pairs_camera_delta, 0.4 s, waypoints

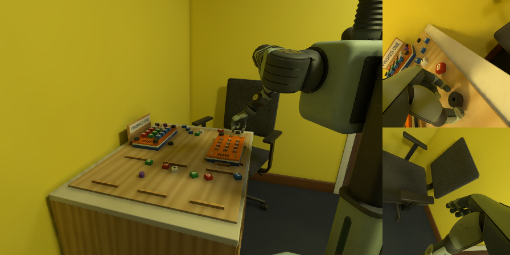R 607 -181 1075, 0 94 33, -13 -33 94, 81, tips 13 -10 103, 18 89 104, 3 90 105, -11 90 102. L 247 17 1165, 1 94 35, 96 9 -28, 21, tips 13 -16 104, 13 -62 105, 5 -37 62, -8 -34 56. Base. Camera 433, 0 -94 -33

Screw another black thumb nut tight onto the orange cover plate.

L: position x=+1 y=+4 z=+2 rotation rx=+0.1 ry=+0.1 rz=+0.0 grip=-4 thumb thumb_x=+0 thumb_y=-3 thumb_z=+0 index index_x=+0 index_y=+3 index_z=+0 middle middle_x=+0 middle_y=+0 middle_z=+0 ring ring_x=+0 ring_y=+0 ring_z=+0 | base forward=+0 left=+0 turn_left=+0.0
